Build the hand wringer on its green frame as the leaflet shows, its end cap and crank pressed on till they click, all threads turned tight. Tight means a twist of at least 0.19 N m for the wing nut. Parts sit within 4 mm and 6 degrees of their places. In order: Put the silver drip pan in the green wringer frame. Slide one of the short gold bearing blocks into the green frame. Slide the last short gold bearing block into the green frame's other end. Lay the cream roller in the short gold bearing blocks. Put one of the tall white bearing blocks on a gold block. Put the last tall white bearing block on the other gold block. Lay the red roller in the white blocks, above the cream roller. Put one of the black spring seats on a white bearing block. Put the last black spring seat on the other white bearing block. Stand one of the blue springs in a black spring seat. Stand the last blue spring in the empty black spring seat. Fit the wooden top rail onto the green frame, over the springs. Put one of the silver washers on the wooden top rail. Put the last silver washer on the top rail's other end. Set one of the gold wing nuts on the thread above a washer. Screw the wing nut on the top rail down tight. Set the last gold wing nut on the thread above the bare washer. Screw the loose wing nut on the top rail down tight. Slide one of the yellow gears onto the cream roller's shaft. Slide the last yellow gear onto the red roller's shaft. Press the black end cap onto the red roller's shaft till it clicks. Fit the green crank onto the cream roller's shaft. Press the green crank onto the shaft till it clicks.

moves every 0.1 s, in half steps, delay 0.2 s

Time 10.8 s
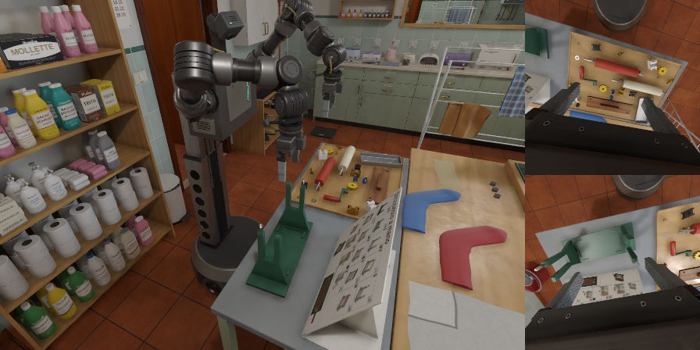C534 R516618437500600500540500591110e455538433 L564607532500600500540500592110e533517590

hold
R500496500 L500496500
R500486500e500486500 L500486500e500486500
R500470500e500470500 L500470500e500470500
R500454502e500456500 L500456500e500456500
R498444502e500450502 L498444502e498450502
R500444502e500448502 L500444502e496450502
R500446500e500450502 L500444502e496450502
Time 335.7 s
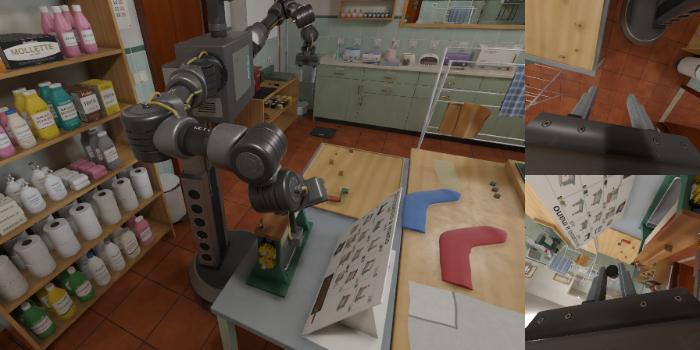C534 R520605379550561561415550519021e432555377 L555597609500600500411500545054e535516663

R502498504 B500500455
B500500467
R504500502 L500500502 B500500480
L500500504
R506498503
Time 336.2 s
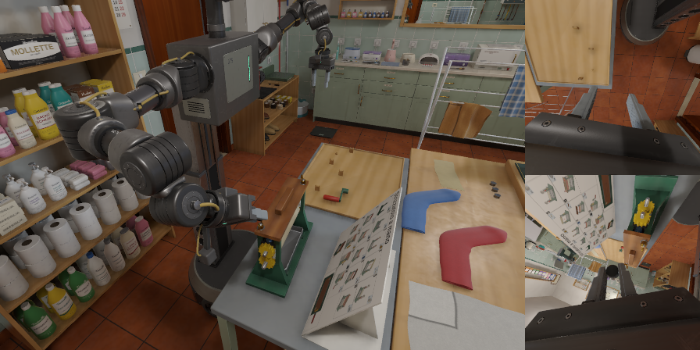C534 R492605369559561552420550533021e408555381 L565597590500600500420500559054e553516648

L500502504
hold
hold
hold
R498528500
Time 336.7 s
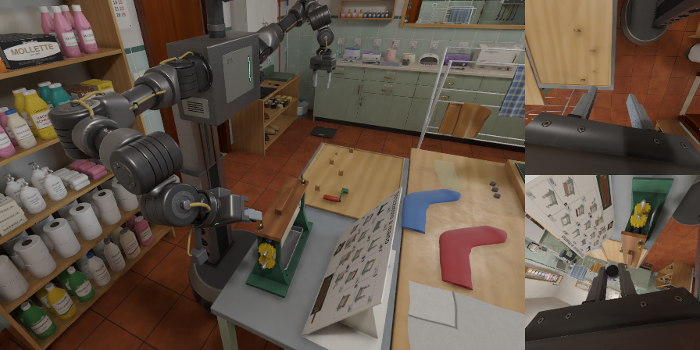C534 R492605369560561552420550533021e408555381 L565598589500600500420500560054e553516648

R500560500
R500596502
R500616502
R497630506
R499636508
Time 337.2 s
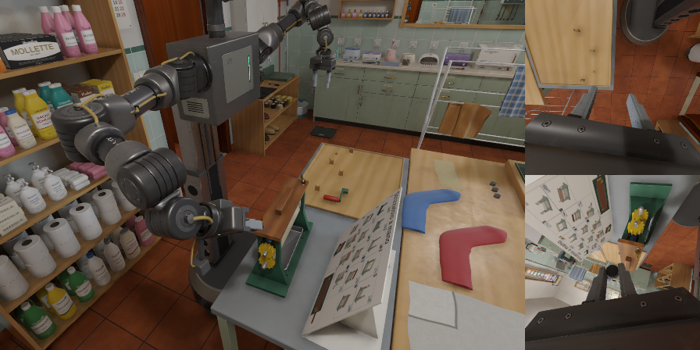C534 R492618369559561552420550533021e409559381 L565598590500600500420500560054e553516648

R500628514
R504614519
R507584523
R509556525
R508528519500502500500
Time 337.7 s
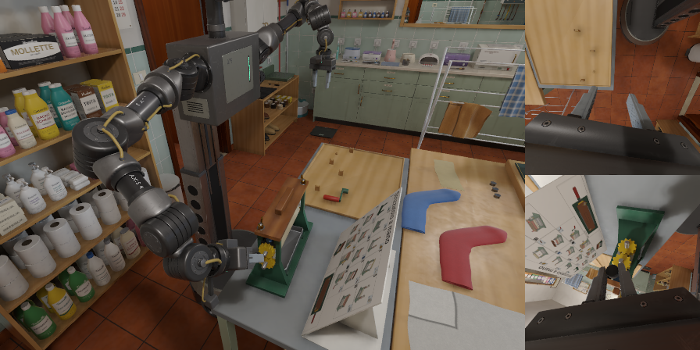C534 R493647372559561552420550533021e414568381 L565597589500600500420500560054e553516648

R503510510
hold
hold
hold
hold
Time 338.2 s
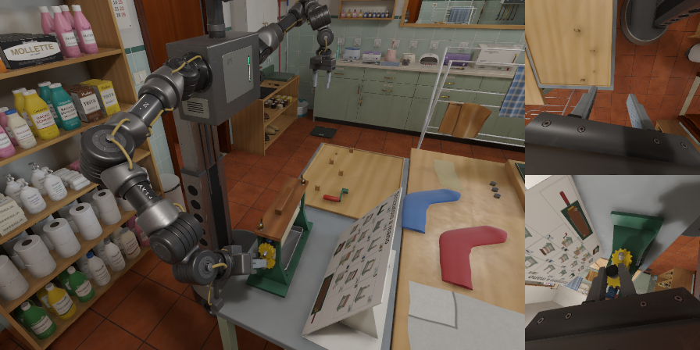C534 R494653376560561552420550534021e414570381 L565598589500600500420500560054e553516648

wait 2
R507498511498500500500
R513498524
R515498530
R511498527
R506498517
hold
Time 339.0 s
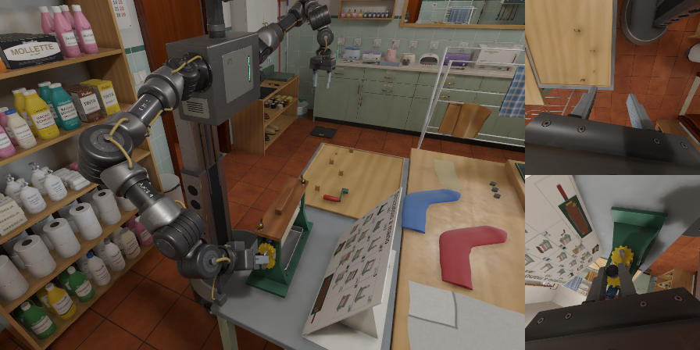C534 R496653380560562551420550533021e413570381 L565598589500600500420500560054e553516648

hold
hold
R503500508
R506500517502498500500
R509500523
R511500527504498498500
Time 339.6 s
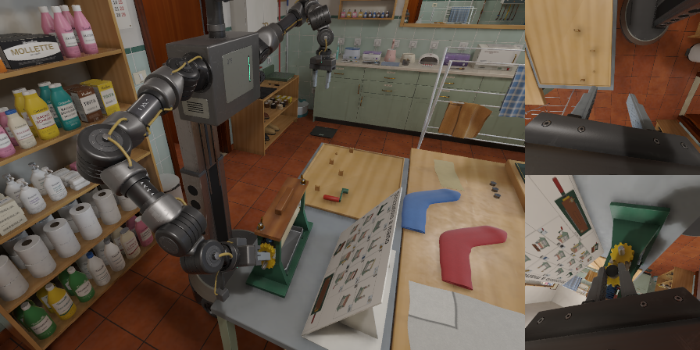C534 R497652382560561551420550533021e412570381 L565597589500600500420500560054e553516648

R511500527
hold
hold
hold
R504500515502496500500
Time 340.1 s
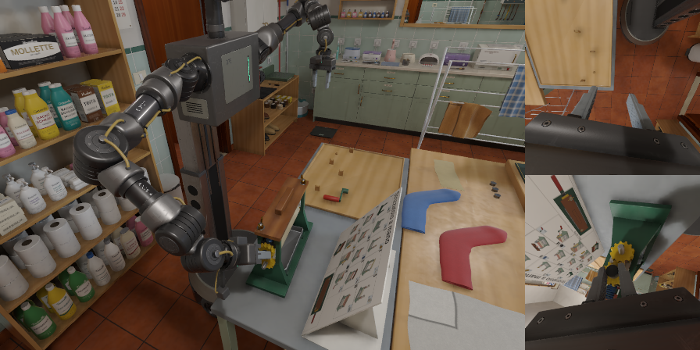C534 R497652382561561551421550534021e411569381 L564597588501600500420500560054e553516648

R500500504
R497500492500498500500
R494500483
R494500483
R494500485 L498498496
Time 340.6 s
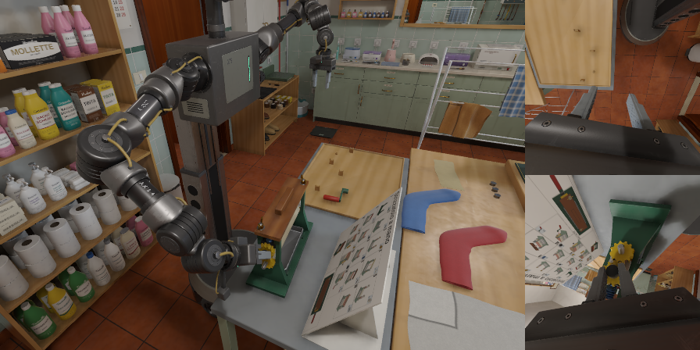C534 R497652382560561552420550533021e413570381 L565598590500600500420500560054e552516648

R494500485498502500500 L499498494
hold
R492500485
R495500491
R498500500
